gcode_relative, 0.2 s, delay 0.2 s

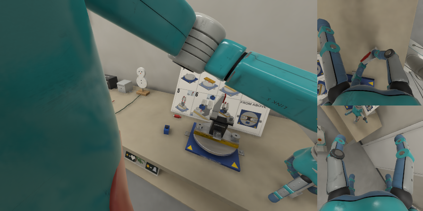R 329 -370 431, 57 50 -66, 73 -67 13, 126, tips 0 -73 123, 72 0 123, 0 72 123, -72 0 123. L 498 -7 62, 34 -9 -94, -26 -97 1, 12, tips 0 14 122, 94 0 110, 0 -12 123, -95 0 110. Base. Head 60 33. Camera 121 77 370, 42 72 -54, 86 -51 0

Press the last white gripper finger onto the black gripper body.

T2 G91 G1 X-1.4 Y2.6 Z23.8 A-0.5 B0.6 C2.5 S0.0
T2 M100 (index) -3.0 0.0 2.3
T2 M100 (ring) 3.9 0.0 2.9
